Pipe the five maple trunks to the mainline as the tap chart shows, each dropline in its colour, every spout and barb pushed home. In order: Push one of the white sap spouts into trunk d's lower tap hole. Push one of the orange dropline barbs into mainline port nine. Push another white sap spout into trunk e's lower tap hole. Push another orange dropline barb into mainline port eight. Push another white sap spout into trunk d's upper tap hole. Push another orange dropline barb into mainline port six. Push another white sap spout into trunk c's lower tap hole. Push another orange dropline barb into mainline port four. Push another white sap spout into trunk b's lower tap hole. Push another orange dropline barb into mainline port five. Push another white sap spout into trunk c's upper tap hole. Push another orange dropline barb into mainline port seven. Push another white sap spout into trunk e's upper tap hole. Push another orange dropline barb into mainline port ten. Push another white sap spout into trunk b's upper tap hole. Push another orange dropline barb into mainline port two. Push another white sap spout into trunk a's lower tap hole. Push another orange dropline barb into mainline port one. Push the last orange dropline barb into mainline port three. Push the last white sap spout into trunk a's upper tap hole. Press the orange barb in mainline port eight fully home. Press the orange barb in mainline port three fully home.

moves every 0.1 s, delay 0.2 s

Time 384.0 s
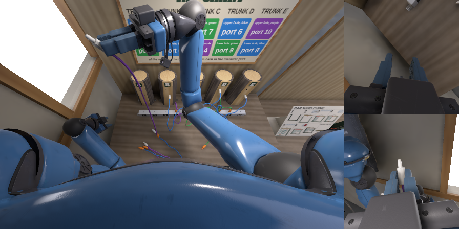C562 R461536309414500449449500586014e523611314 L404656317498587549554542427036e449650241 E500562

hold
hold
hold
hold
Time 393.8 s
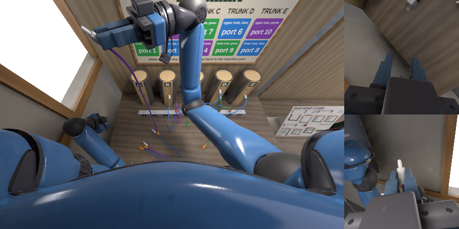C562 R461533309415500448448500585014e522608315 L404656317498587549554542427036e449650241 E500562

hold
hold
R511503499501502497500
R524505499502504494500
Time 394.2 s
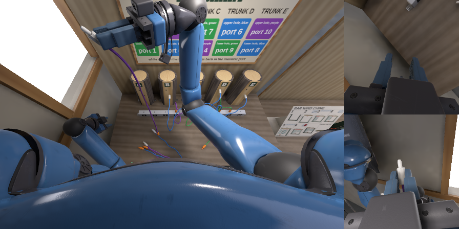C562 R461533309415500448448500585014e522608315 L404656317498587549554542427036e449650241 E500562

R539508499503505491500
R551510498503506488500
R558512498503509486500
R561512498504510485500
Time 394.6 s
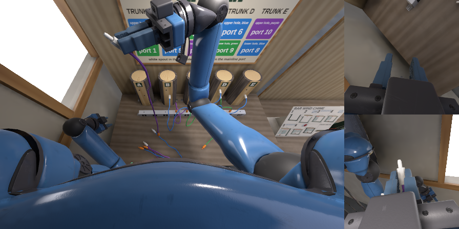C562 R474536309412511454454503589014e529608318 L404656317498587549554542427036e449650241 E500562

R562512499504510486500
R562513499504511487500
R563513498504512487500
R563512498504513488500
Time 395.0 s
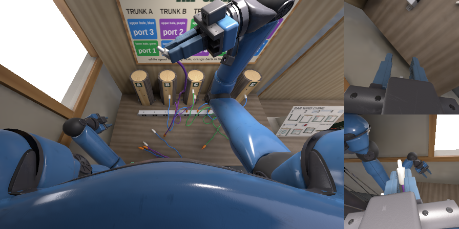C562 R500541309410531470470505595014e550603325 L404656317498587549554542427036e449650241 E500562

R563511499504513491500
R563510499504512494500
R563510499504513497500
R563509499504514500500
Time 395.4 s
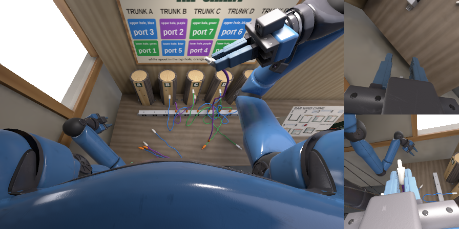C562 R528547309412546490490502600014e579599323 L404656317498587549554542427036e449650241 E500562

R562508499505514503500
R562508500507515504500
R563507501509517504500
R563507501511518504500
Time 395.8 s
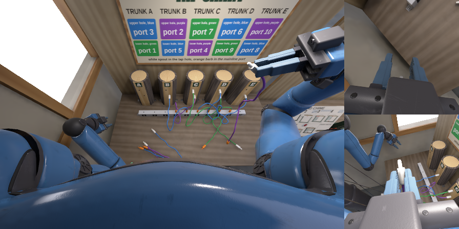C562 R556551309411544513512495599014e606603306 L403656317498587549554542427036e449650241 E500562

R564507501512519503500
R565507502512520502500
R565508502511521500500
R566508501510522498500
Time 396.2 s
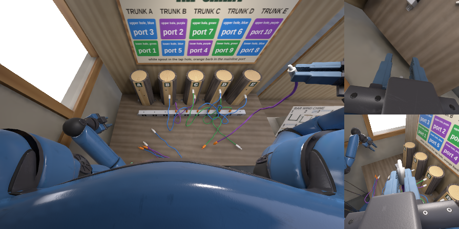C562 R584554310417535544539481590014e619612281 L404656317498587549554542427036e449650241 E500562

R567508501509521497500
R567509500508520496500
R567509500505519496500
R567509499503518497500
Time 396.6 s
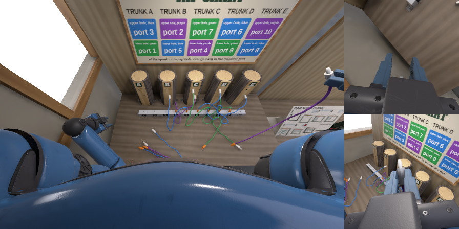C562 R613558311436528571564468570014e623616264 L404656317498587549554542427036e449650241 E500562

R567509499502515498500
R566509499501513500500
R566511499501511502500
R562513502500510503500
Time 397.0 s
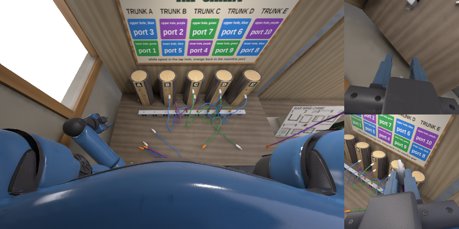C562 R642562311455526585577463552014e626615256 L404656317498587549554542427036e449650241 E500562

R547521515498512506500
R528530529496514509500
R507535537492514509500
R491535540489513508500
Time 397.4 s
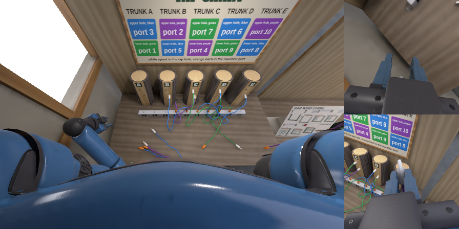C562 R664570315468525591587470539014e628611254 L403655318498587549554542427036e449650241 E500562

R484535541488513507500
R483535540488512507500
R484536538489512506500
R485537536489512504500
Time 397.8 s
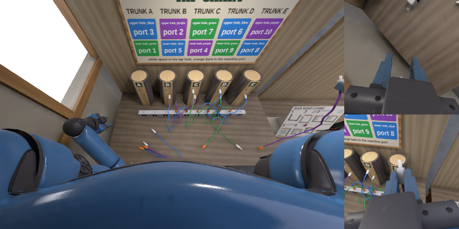C562 R661585332482537591596486524014e620620262 L404656317498587549554542427036e449650240 E500562

R486539535488512502500
R486541534486511500500
R485543532485510497500
R486544530484508494500
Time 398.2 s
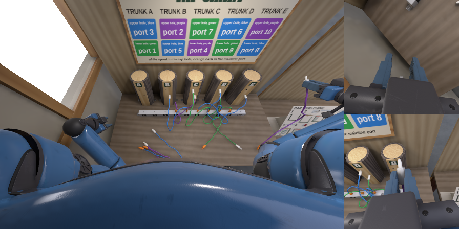C562 R654602348496552585599494508014e608628272 L404656317498587549554542427036e449650241 E500562

R487546528482506492500
R489548525480504491500
R491547523482503491500
R493543522485502492500
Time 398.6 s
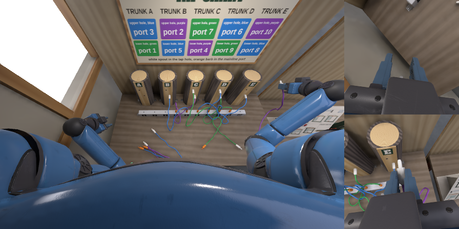C562 R648623361511572569599485500014e597632280 L404656317498587549554542427036e449650241 E500562

R495538519489502495500
R497533517494501497500
R498531517497500498500
R499529516
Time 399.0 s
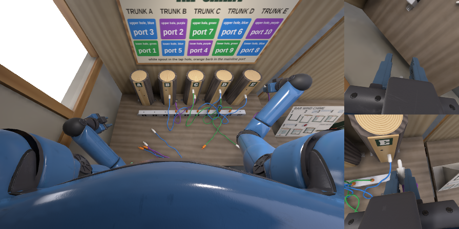C562 R645641371521582553597475501014e589633286 L404656317498587549554542427036e449650240 E500562

R500523513
R501517509
R500509505
hold
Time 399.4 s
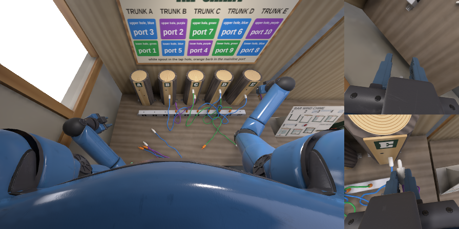C562 R645653377522583551597474502014e587633288 L404656317498587549554542427036e449650241 E500562

hold
hold
hold
hold
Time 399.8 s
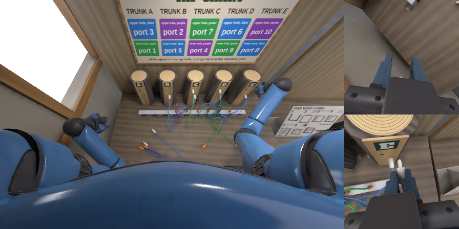C562 R645654378522583552596474502014e587633288 L404656317498587549554542427036e449650241 E500562

hold
hold
R500499500
hold
